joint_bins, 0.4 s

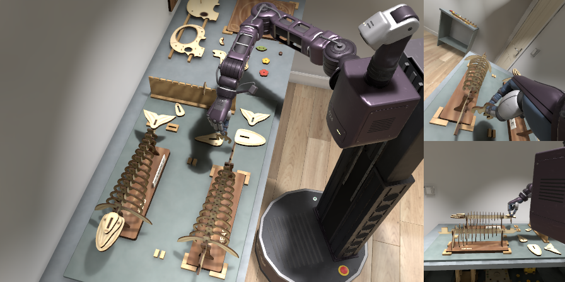R joints 76 65 -83 123 81 -46 16, 433 -116 222, -6 18 -98, 70 71 9, 0, tips 13 32 104, 15 44 105, 5 38 53, -9 36 47, -18 35 43. Torso joints 739. Base. Camera 637 659 1289, -12 -57 -81, -98 21 0

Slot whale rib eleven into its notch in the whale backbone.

124 88 124 117 121 127 123 0 128 128 128 128 128 128 128 128 128 128 128 128 128 128 128 128 128 128 128
